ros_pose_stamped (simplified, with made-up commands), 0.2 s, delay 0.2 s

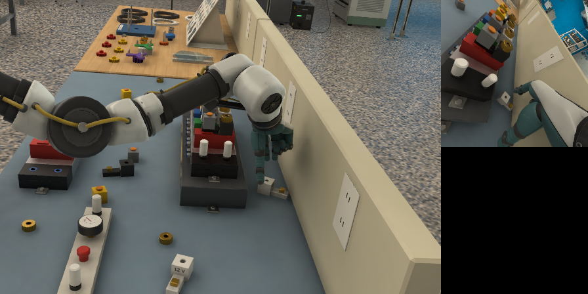R 594 -541 92, 6 -16 -99, 94 35 0, 96, tips 15 -12 123, 24 102 126, 6 106 125, -10 40 66, -21 39 59. Base. Camera -212 -963 564, 75 50 -44, 60 -80 10
pose: {position: {x: 0.5938, y: -0.5409, z: 0.0922}, orientation: {x: 0.566, y: 0.820, z: -0.050, w: 0.069}}
gripper: {position: 0.0960}
thumb: {thumb_x: 0.0149, thumb_y: -0.0121, thumb_z: 0.1230}
index: {index_x: 0.0236, index_y: 0.1015, index_z: 0.1256}
middle: {middle_x: 0.0064, middle_y: 0.1061, middle_z: 0.1251}
ring: {ring_x: -0.0101, ring_y: 0.0403, ring_z: 0.0663}
little: {little_x: -0.0213, little_y: 0.0394, little_z: 0.0592}
base: {forward: 0.0000, left: 0.0000, turn_left: 0.000}

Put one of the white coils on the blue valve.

pose: {position: {x: 0.6086, y: -0.5397, z: 0.0734}, orientation: {x: 0.566, y: 0.819, z: -0.050, w: 0.074}}
thumb: {thumb_x: 0.0149, thumb_y: -0.0123, thumb_z: 0.1235}
index: {index_x: 0.0240, index_y: 0.1058, index_z: 0.1239}
middle: {middle_x: 0.0064, middle_y: 0.1067, middle_z: 0.1258}
ring: {ring_x: -0.0102, ring_y: 0.0397, ring_z: 0.0659}
little: {little_x: -0.0210, little_y: 0.0395, little_z: 0.0591}
